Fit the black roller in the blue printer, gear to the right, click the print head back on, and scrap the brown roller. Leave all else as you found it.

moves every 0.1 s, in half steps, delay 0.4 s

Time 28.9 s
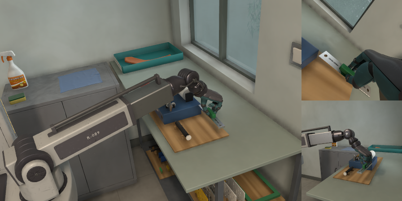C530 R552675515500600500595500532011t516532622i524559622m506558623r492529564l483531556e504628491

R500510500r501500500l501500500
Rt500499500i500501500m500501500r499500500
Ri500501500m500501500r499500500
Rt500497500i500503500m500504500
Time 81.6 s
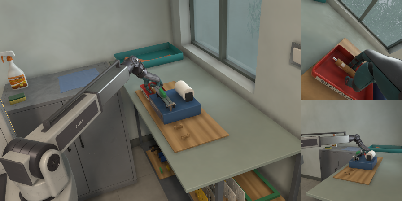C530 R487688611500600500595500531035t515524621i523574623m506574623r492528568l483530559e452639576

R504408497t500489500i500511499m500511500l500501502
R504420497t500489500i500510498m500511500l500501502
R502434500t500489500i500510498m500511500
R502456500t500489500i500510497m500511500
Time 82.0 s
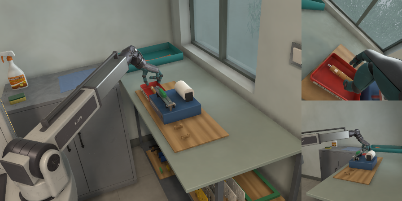C530 R487672611500600500595500531054t515514622i523583623m506583623r491531577l483532568e452626576

R502474498t500490500
Rt500493500l500500501
R502496500
hold
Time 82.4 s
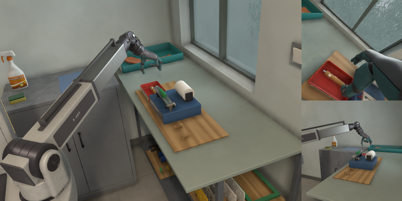C530 R487655611500600500595500531081t515501622i523597621m507597623r491531578l482532569e452610576

hold
hold
hold
hold
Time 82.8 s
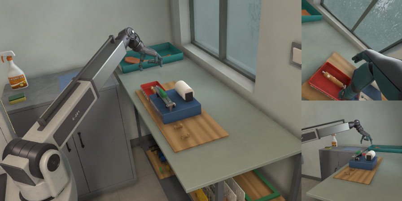C530 R487651611500600500595500531093t515490622i523604619m507604623r491531578l482532570e452607576

hold
hold
hold
hold
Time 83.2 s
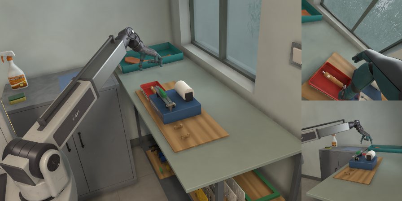C530 R487651611500600500595500531093t515490622i523604619m507605623r491531578l482532570e452607576

hold
hold
hold
hold
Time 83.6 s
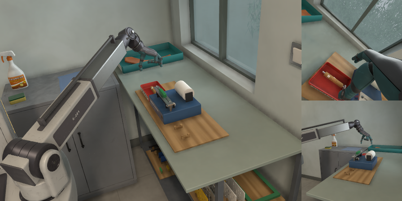C530 R487651611500600500595500531093t515490622i523604619m507605623r491531578l482532570e452607576

done
